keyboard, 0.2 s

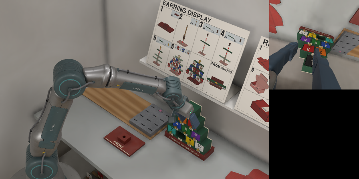R 211 1068 1148, 30 89 33, -72 -1 69, 50. Base. Camera 1277, 0 62 78, 100 0 0

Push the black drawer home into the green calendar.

> d1 w2
